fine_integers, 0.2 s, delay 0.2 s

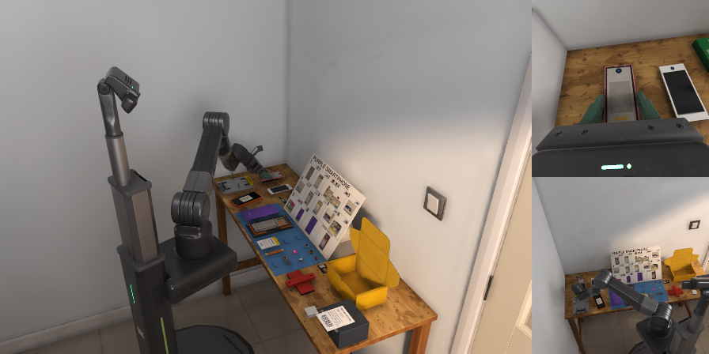R 728 345 34, 66 -24 -72, -35 -94 0, 59. Base. Camera -641 -1240 1195, 57 66 -49, 75 -66 -1
72824,34451,3361,27485,-4935,11193,5855,0,0,0

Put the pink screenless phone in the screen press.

68085,36550,9098,27429,-4756,11342,5300,1,2,0
